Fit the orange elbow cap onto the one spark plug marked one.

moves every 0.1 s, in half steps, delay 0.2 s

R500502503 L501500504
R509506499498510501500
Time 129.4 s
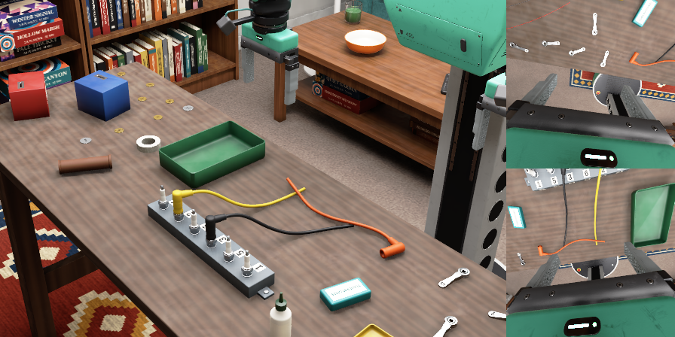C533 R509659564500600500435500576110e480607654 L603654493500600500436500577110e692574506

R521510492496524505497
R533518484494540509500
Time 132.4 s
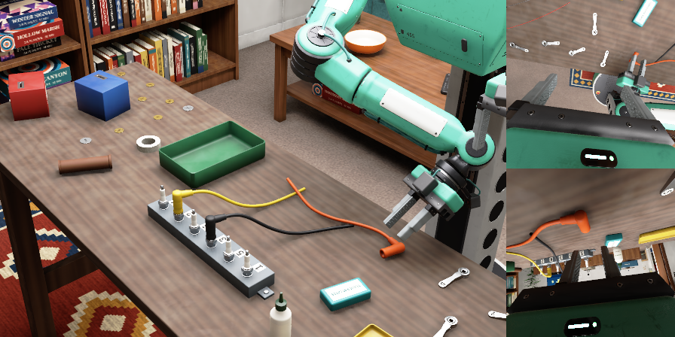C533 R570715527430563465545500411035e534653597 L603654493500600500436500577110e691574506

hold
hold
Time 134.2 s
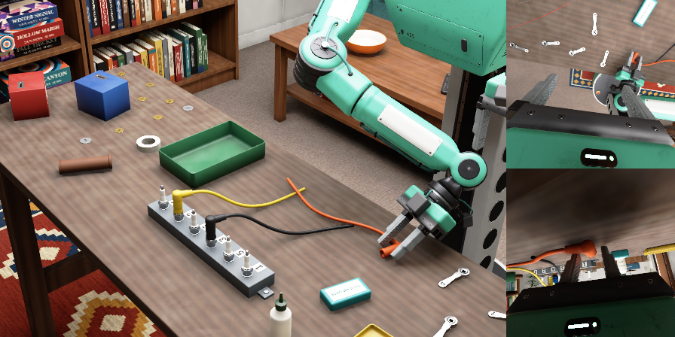C533 R568727528430563466544500410035e536659598 L603654493500600500436500577110e691574506

hold
R500500503500500500465
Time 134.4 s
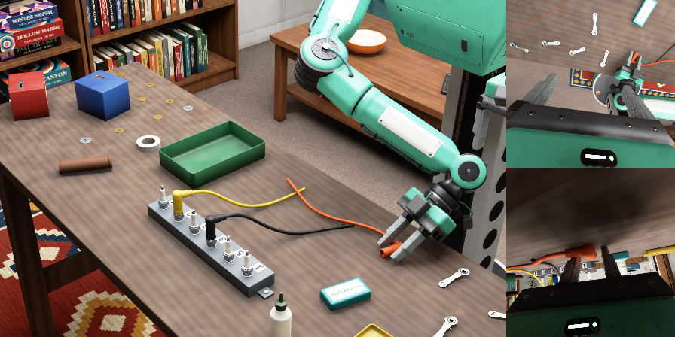C533 R568728528430563466544500410035e537660598 L603654493500600500436500577110e691574506

hold
hold
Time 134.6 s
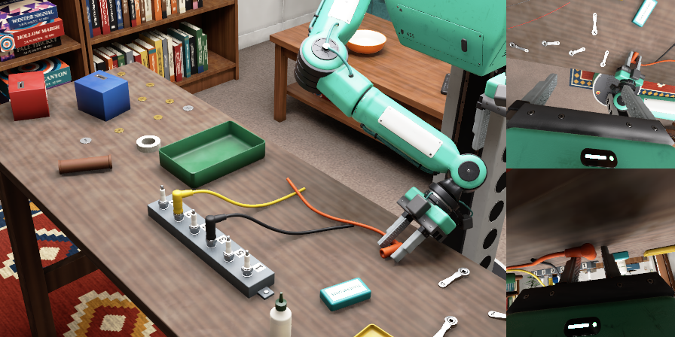C533 R568728528430563466544500410035e537659598 L603654493500600500436500577110e691574506

hold
R500496503
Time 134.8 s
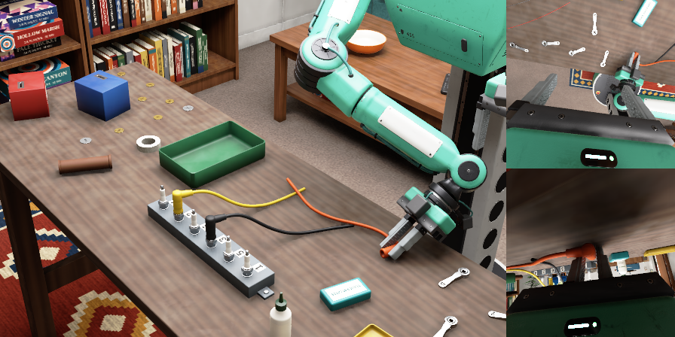C533 R568728528430563466544500410018e537659598 L603654493500600500436500577110e691574506

R500484503
R498466501
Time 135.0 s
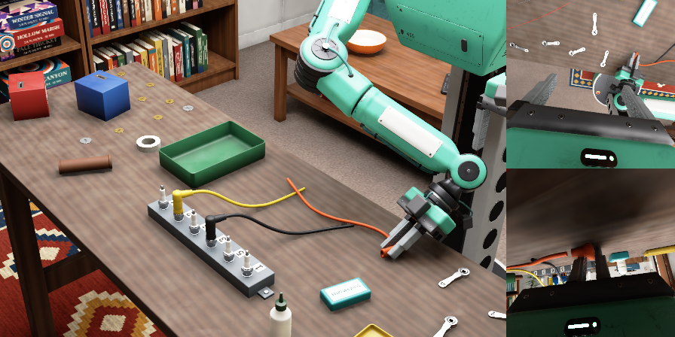C533 R568728528430563466544500410014e537659598 L603654493500600500436500577110e691574506

R496448501
R489440498
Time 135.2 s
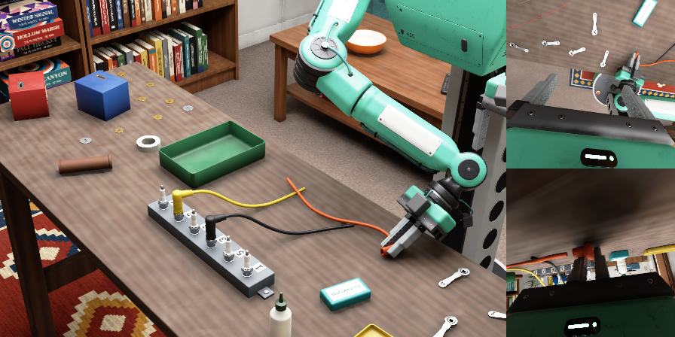C533 R568726528430563466544500410012e536659598 L603654493500600500436500577110e691574506

R483446497
R486464498
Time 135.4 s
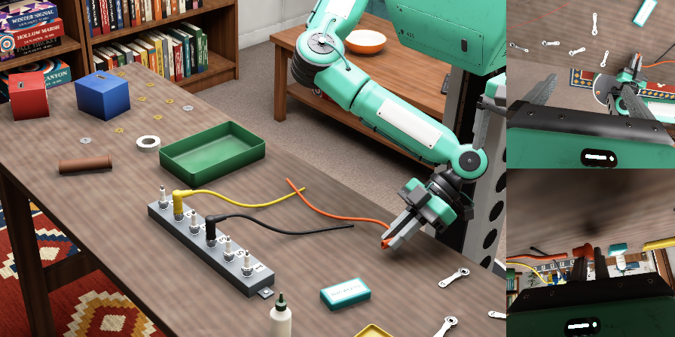C533 R567721527430563466544500410012e534656598 L603654493500600500436500577110e691574506

hold
R498498501
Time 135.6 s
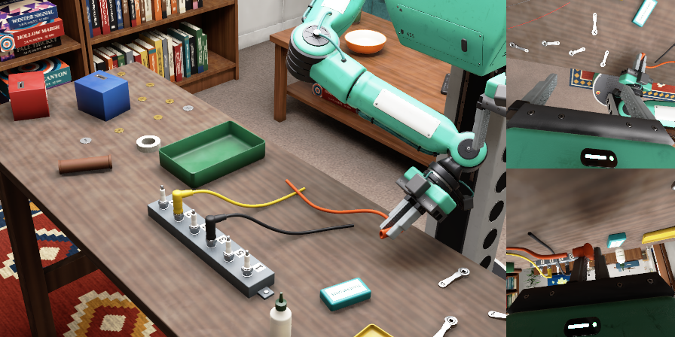C533 R566715527431563466544500410012e531652598 L603654493500600500436500577110e691574506

R500500503
hold
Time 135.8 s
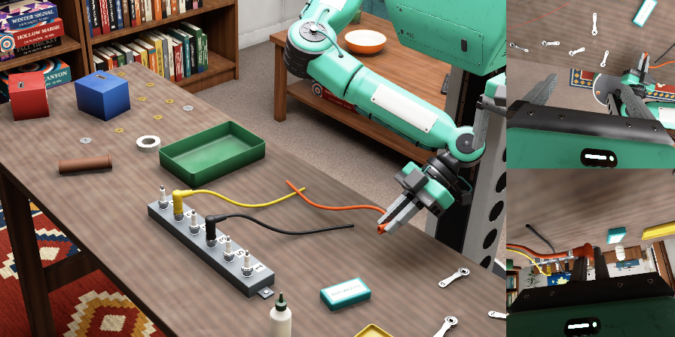C533 R565713527430563466544500410012e531651598 L603654493500600500436500577110e691574506

R491494501495502494500
R476480495487506485500e467482512
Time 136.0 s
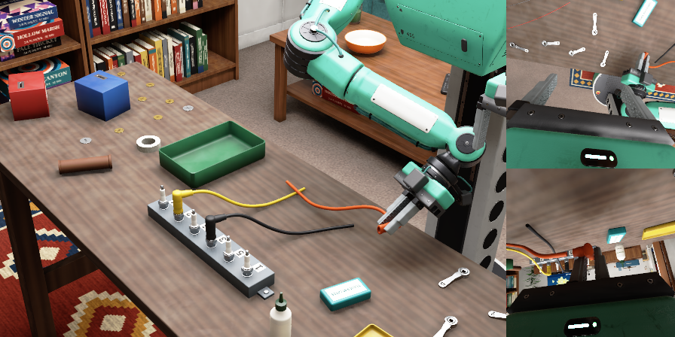C533 R565712527430563466544500410012e531651598 L603654493500600500436500577110e691574506

R461470491478512474500e447464519
R452470488470516462500e431474535
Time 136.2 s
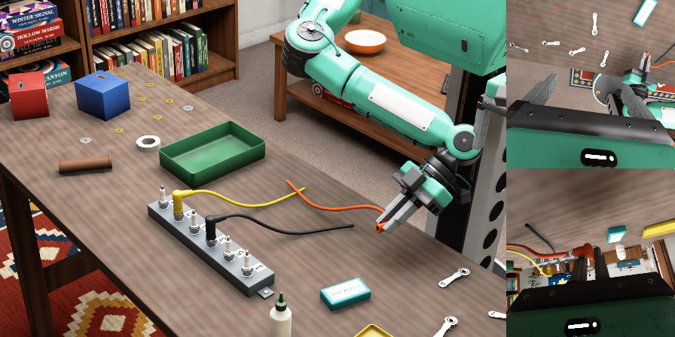C533 R563711526432564465543496410012e529651598 L603654493500600500436500577110e691574506

R443474487467520455500e424498552
R435476485468524449500e424514565
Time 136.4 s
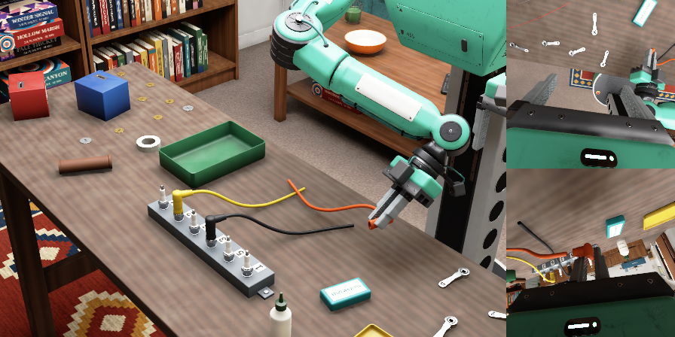C533 R559708525438569462537483409012e523647601 L603654493500600500436500577110e691574506

R430478482470524448500e430518568
R423480479471526447500
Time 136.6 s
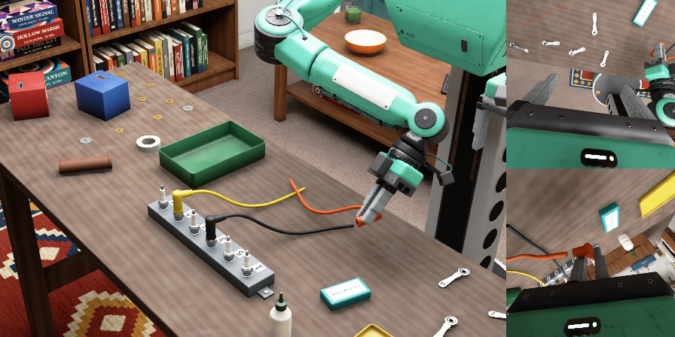C533 R552705523448574458524465409012e515647607 L603654493500600500436500577110e691574506

R421482476476528446500
R419486477480528445500
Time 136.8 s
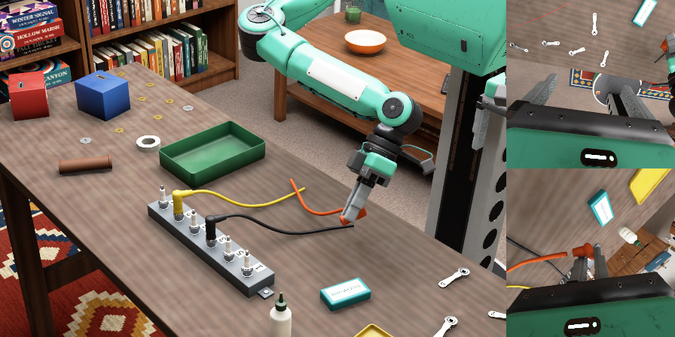C533 R544702520459579454507452412012e507649614 L603654493500600500436500577110e692574506

R418490475482528444500
R419492477485530445500e487538544
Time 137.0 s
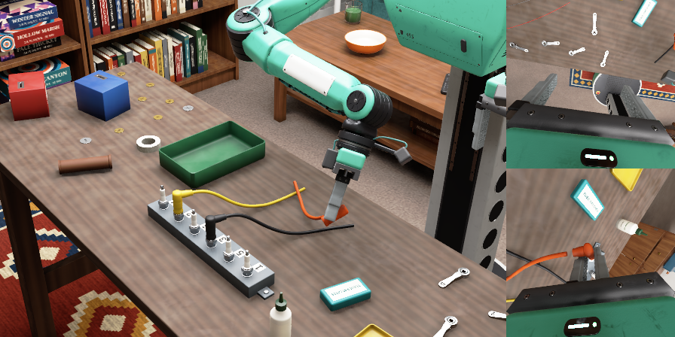C533 R534700517471582451486446417012e501652622 L603654493500600500436500577110e692574506

R420494479489530444500e495532531
R425498478492530441500
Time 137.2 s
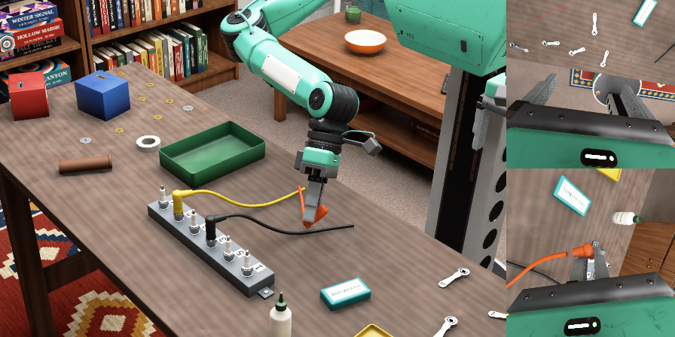C533 R528700515481584449471445422012e498656628 L603654493500600500436500577110e692574506

R430500479497530441500
R437504481501530443500
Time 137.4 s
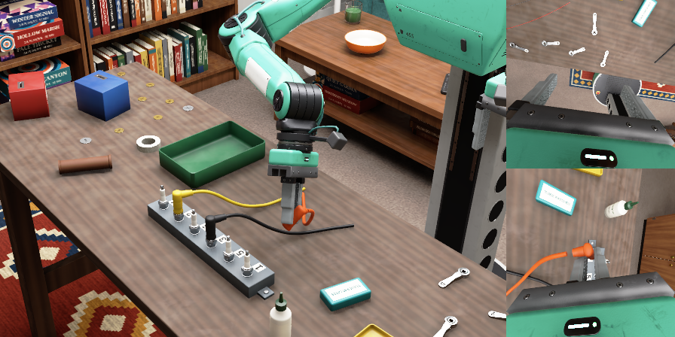C533 R516699512496584447446453430012e498660632 L603654493500600500436500577110e692574506

R448506486503528446500
R460506489506524454500
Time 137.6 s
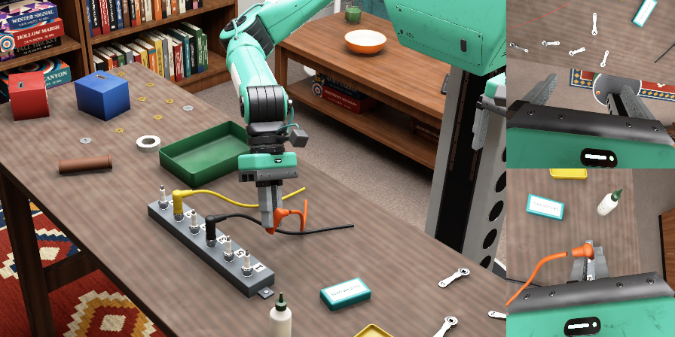C533 R509699509510584446429468438012e498662633 L603654493500600500436500577110e692574506

R468508493506518464500
R476508495504512478500
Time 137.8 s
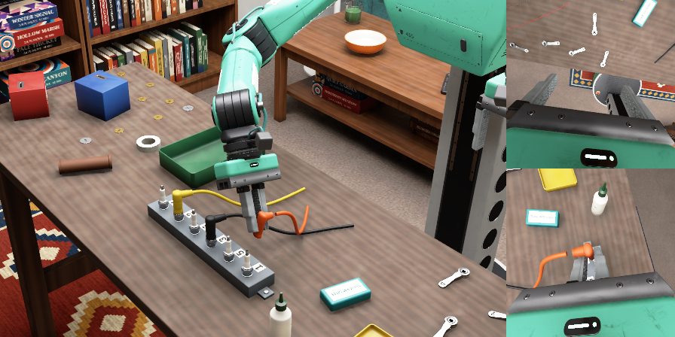C533 R503700508521581446418485445012e500663631 L603654493500600500436500577110e692574506

R483508497502506489500
R493502500
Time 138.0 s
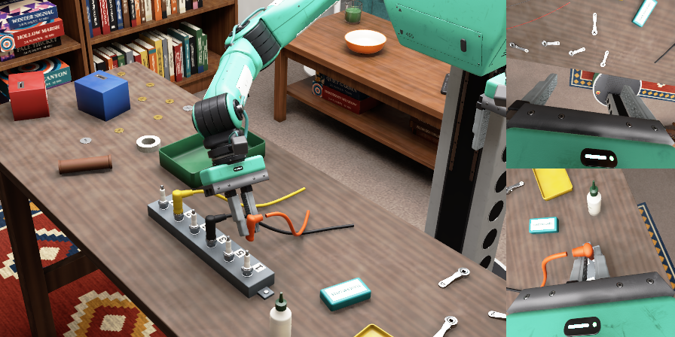C533 R500701507528580446413497450012e501663629 L603654493500600500436500577110e692574506

hold
hold
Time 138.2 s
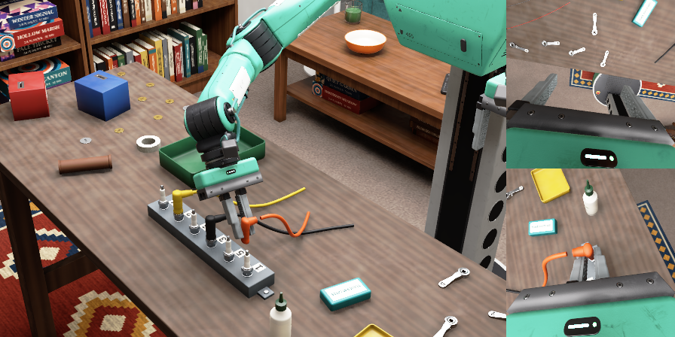C533 R498702506530579446413500451012e502663627 L603654493500600500436500577110e692574506

hold
R502510503499500498500
R505518504498502497500
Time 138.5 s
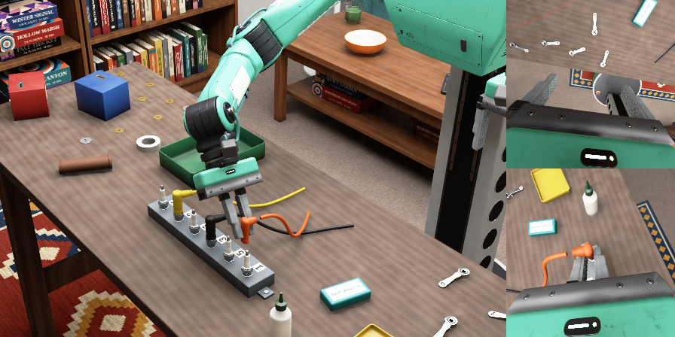C533 R498701506529579446413500451012e502663627 L603654493500600500436500577110e692574506

R505522504
R504520505499500498500
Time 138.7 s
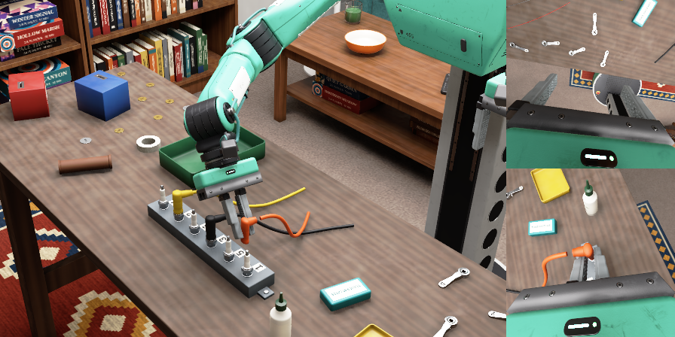C533 R498702506530579446413500451012e503663627 L603654493500600500436500577110e692574506

R502518503
R500516503
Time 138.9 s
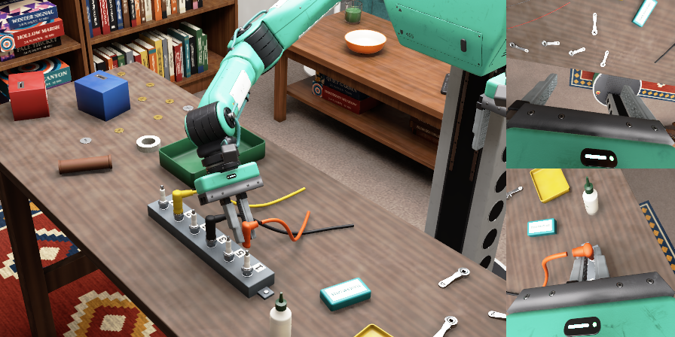C533 R499704506530578445412500452012e503665628 L603654493500600500436500577110e692574506

R500516503
R501518504
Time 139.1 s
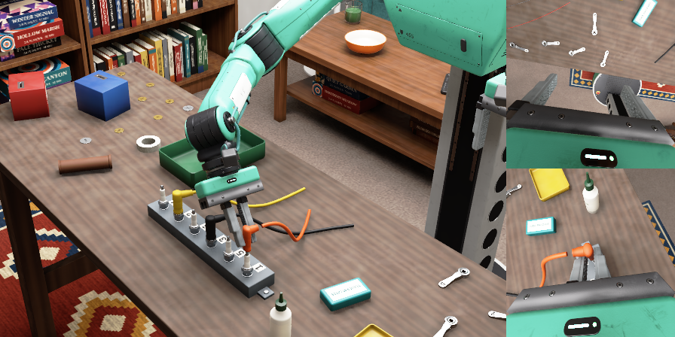C533 R499707506531578445412501452013e504665628 L603654493500600500436500577110e692574506

R501518504
R500518503
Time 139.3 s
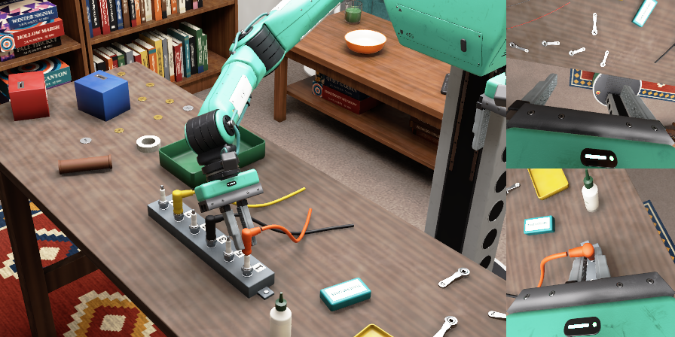C533 R499708506531578445412501452015e504666628 L603654493500600500436500577110e692574506

R500512503
hold
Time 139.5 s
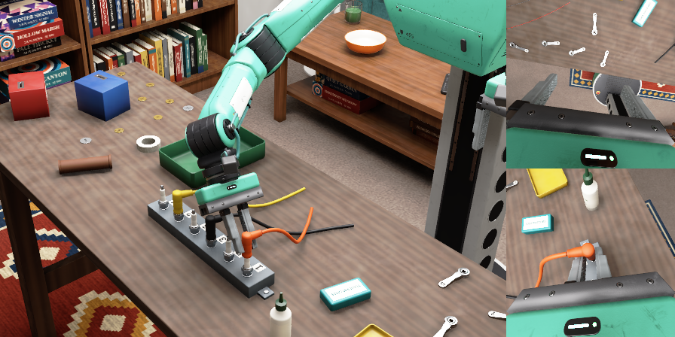C533 R499710506531578445412501452017e505667628 L603654493500600500436500577110e692574506

hold
hold
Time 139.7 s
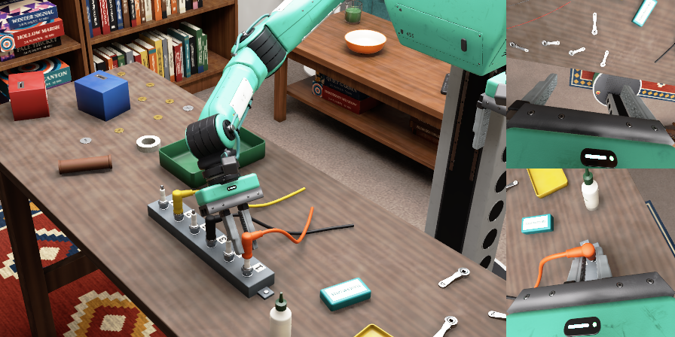C533 R499710506531577445412501452018e505667628 L603654494500600500436500577110e692574506

hold
hold
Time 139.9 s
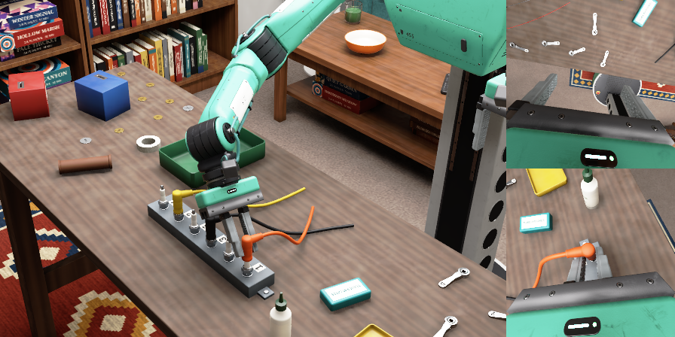C533 R499712506531578445412501452018e505667627 L603654493500600500436500577110e692574506

R500510503
R500522503
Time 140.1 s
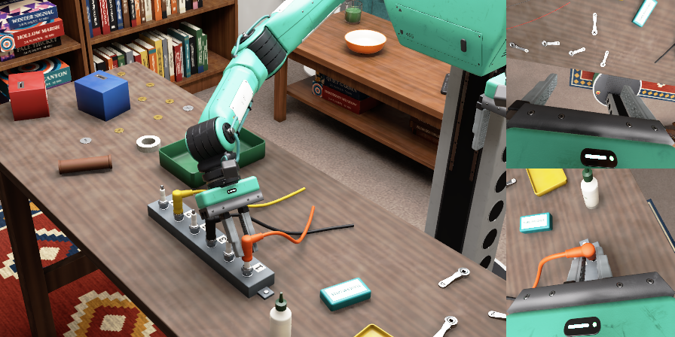C533 R499712506531578445412501452018e505667627 L603654493500600500436500577110e692574506

R500532503
R500540503
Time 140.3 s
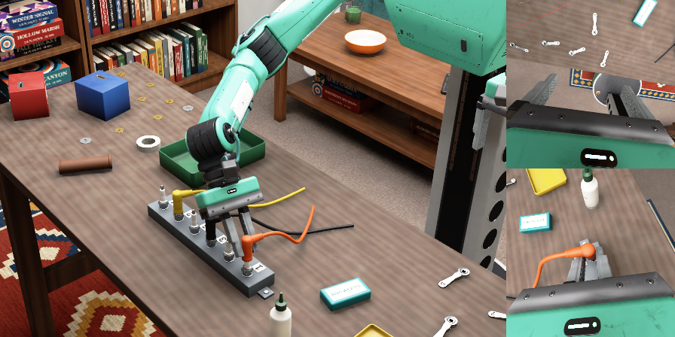C533 R499712506531578445412501452018e505667627 L603654493500600500436500577110e692574506

R500540503501500502500
R500550503
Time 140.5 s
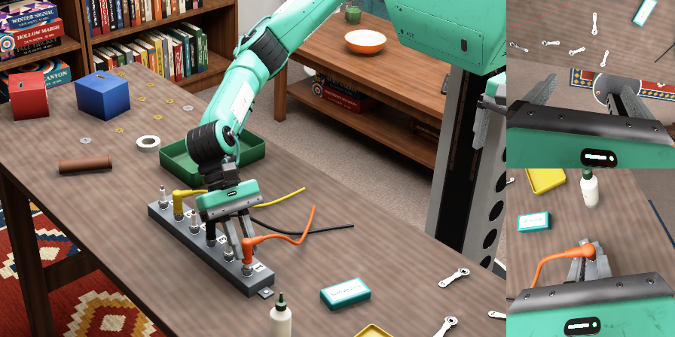C533 R499714506531577444412501452018e506668627 L603654494500600500436500577110e692574506

R500552503
R500546503
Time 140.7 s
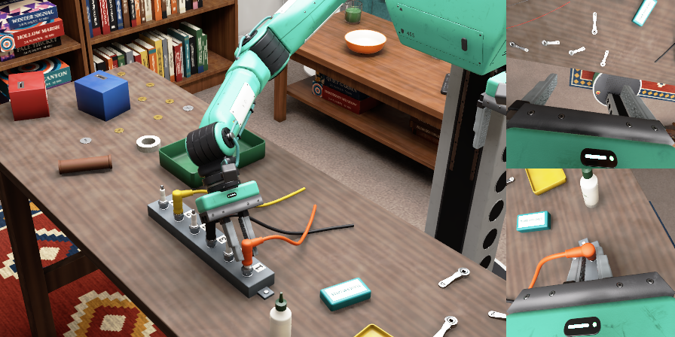C533 R499714506531576443412500452018e506668627 L604653494500600500436500577110e691574506

hold
R500540503
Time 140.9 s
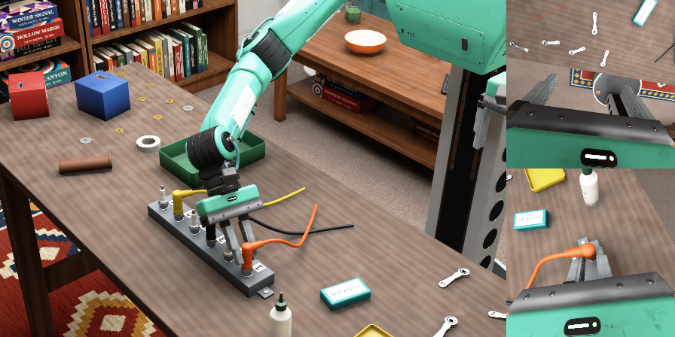C533 R499716506531576443413500452019e507669627 L604654494500600500436500577110e691574506

R500526503
R500512503
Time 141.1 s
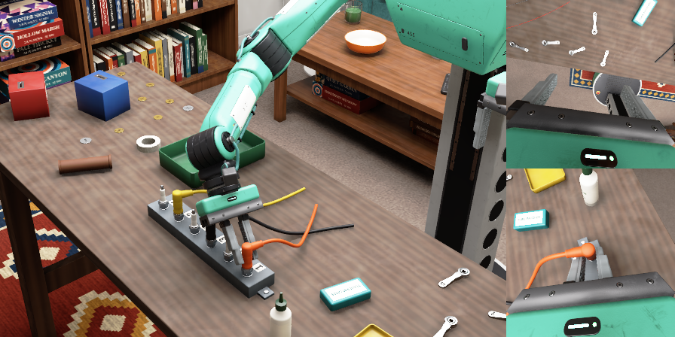C533 R499716506531576443413499452018e507669627 L604654494500600500436500577110e691574506

R500502503
R500496503
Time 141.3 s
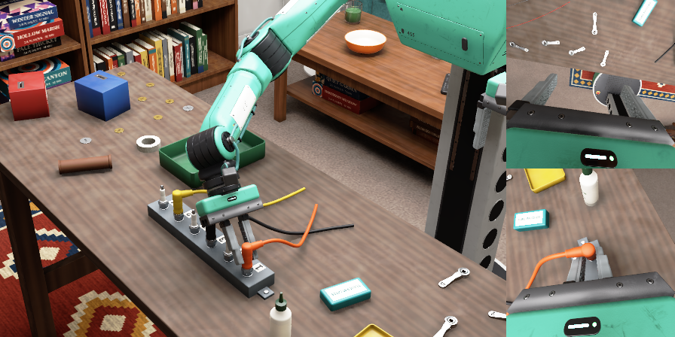C533 R499716506531576443413500452018e507669627 L604654494500600500436500577110e691574506

R500494503
hold
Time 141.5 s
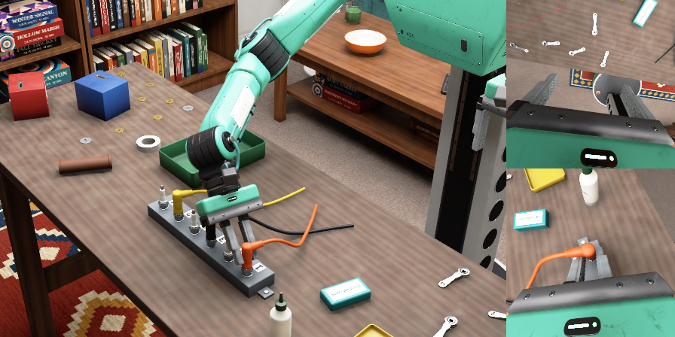C533 R499716506531577444413500452018e506669627 L603654493500600500436500577110e691574506

hold
hold
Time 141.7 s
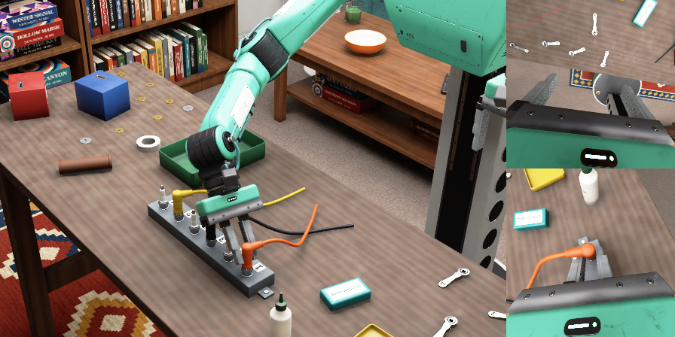C533 R499716506531578445412501452018e506669627 L603654493500600500436500577110e692574506

R500496503
R500500503500500500514
hold
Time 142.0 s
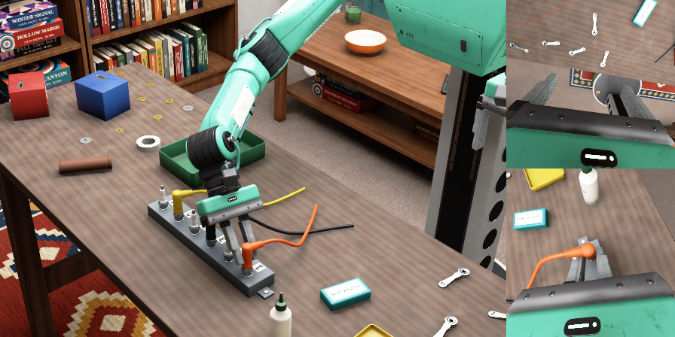C533 R499716506531578445412501452018e506669627 L603654493500600500436500577110e692574506

hold
hold
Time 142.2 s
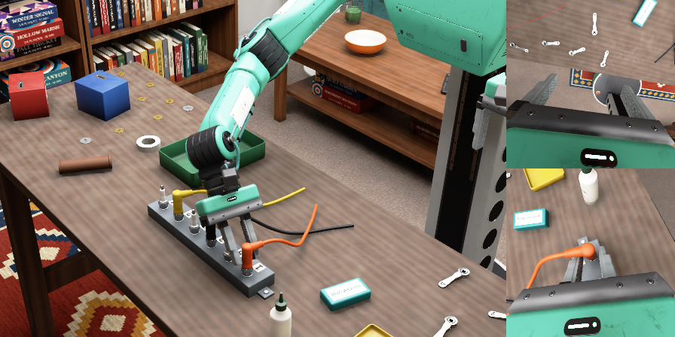C533 R499716506531578445412501452033e506668627 L603654493500600500436500577110e692574506

R501500504
R498490511
R493480517
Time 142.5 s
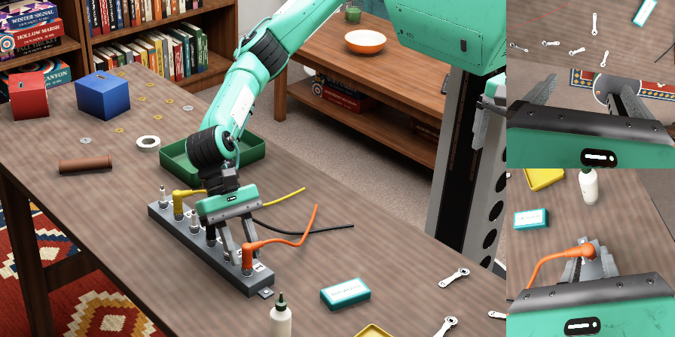C533 R499716506531578445412501452032e506668627 L603654493500600500436500577110e692574506

R487466527
R483452535500500500505
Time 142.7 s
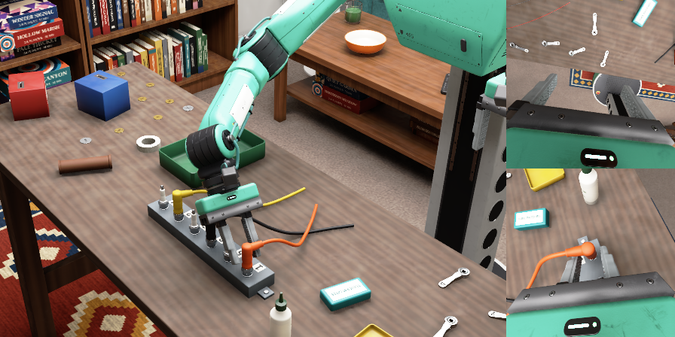C533 R499715507531578445412501452032e505668628 L603654493500600500436500577110e692574506

R481438538
R481430538499500498519
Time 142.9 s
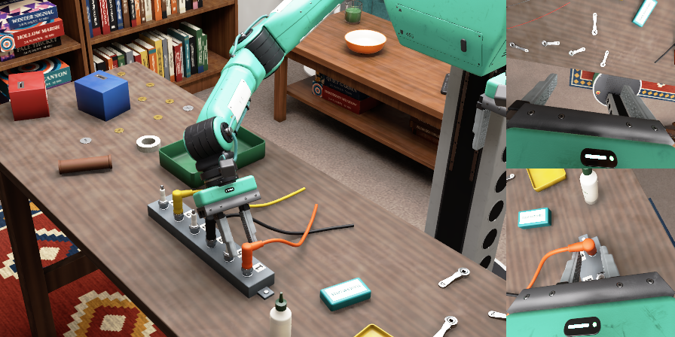C533 R498713509531578445412501452032e503668631 L603654493500600500436500577110e692574506

R485428533
R489430525500500500504
